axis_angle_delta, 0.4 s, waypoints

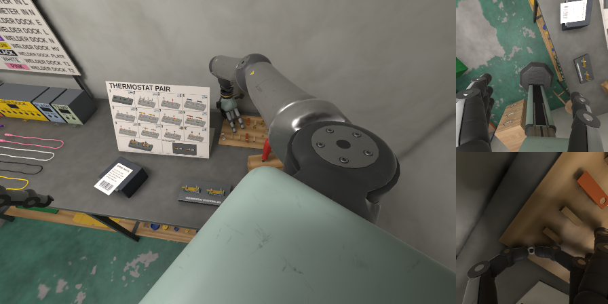R 549 -633 10, -3 1 -100, -96 29 3, 8, tips 0 -14 128, 23 98 133, 0 11 130, -23 95 135. L 398 102 403, 0 0 -100, 0 -100 0, 126, tips 0 76 145, 23 -74 147, 0 -74 147, -23 -74 147. Base. Head -52 52. Camera 101 -61 670, 38 -48 -79, -79 -62 0

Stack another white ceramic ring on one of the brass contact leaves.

right position: 0.0 0.0 0.1; gripper: 0.0; thumb: 0.0 0.2 -0.1; index: 0.0 -0.9 0.7; middle: 0.0 -0.3 -0.1; ring: 0.0 -0.1 0.0
left position: 0.0 0.0 0.0; rotation: -0.76 -0.65 0.05 0.1
base: 0.0 0.0 0.0
